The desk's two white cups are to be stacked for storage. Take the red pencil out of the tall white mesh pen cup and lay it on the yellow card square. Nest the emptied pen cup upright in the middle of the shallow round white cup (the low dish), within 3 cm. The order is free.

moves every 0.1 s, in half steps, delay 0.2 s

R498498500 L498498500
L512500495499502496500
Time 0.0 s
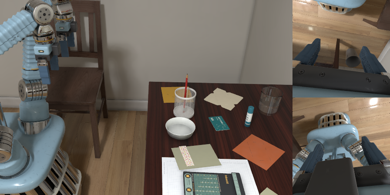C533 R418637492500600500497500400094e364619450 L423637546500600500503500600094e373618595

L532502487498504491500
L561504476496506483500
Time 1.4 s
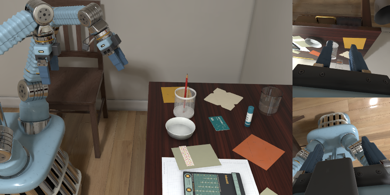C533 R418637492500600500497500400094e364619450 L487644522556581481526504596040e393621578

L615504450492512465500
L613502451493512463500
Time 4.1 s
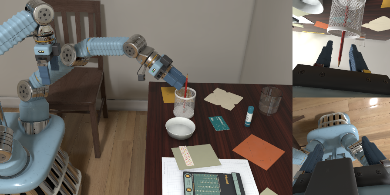C533 R418637492500600500497500400094e364619450 L540649499579551465540500592040e426645556

hold
hold
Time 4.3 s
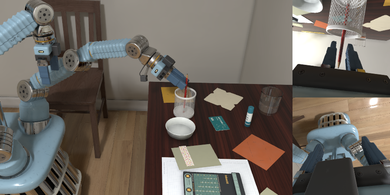C533 R418637492500600500497500400094e364619450 L542649499579551465540500592010e429650552

L498496501
L498494501
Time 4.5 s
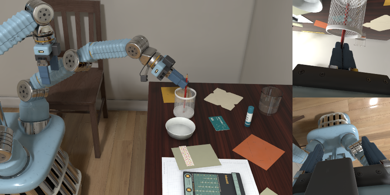C533 R418637492500600500497500400094e364619450 L542649499579551465540500592006e429650552

L493482504497500495500
L488466505496500491500
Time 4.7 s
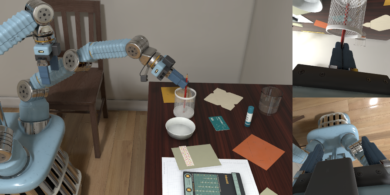C533 R418637492500600500497500400094e364619450 L542649499579551466540500592006e429650552

L477434511492500482500
L470410513487500476500
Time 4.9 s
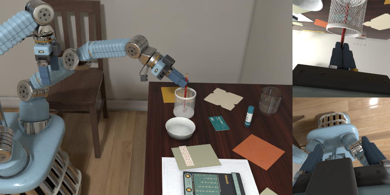C533 R418637492500600500497500400094e364619450 L541646499581548465540500592006e427647554

L462386520478498472500
L460384521467494475500
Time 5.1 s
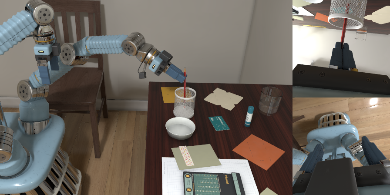C533 R418637492500600500497500400094e364619450 L538638500584540463540500592006e422640558

L471416524448488495500
R501498502 L485460521429486520500
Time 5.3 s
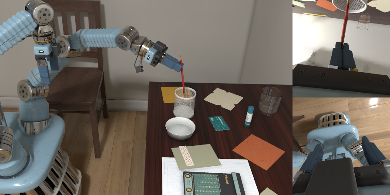C533 R418637492500600500497500400094e364619450 L535627502588528461538506592006e416634562

R520502501499500494500 L499496520421484538500
R545508503501498488500 L501510521421482545500
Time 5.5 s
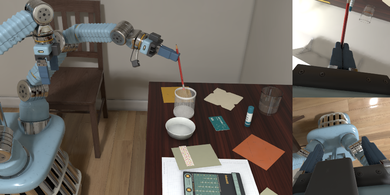C533 R418637492500600500497500400094e364619450 L533622504588523460533530590006e414632565

R578516503501496478500 L502518519423482547500
R604522503501496469500 L503524519424480549500
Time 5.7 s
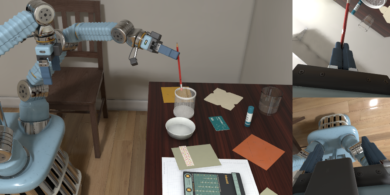C533 R422638492503600500497500400094e365619450 L533623506587525458521557579006e414632566

R619526502500496465500 L503530521427478552500
R623526503500494465500 L501532521429476555500
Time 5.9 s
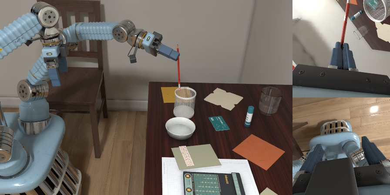C533 R432641492513599501499501400094e367619450 L534626508586528457505579562006e414632566

R625526502503494464500 L501536523430474557500
R623524501503496464500 L500540525434470558500
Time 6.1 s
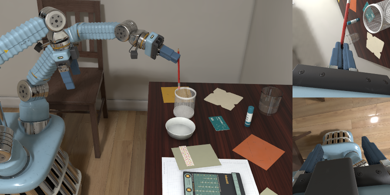C533 R445643493524597501501501400094e371619451 L534629510584533456485590540006e415632567

R623522501503496464500 L500542525436468559500
R623522503501494463500 L498544526438464559500
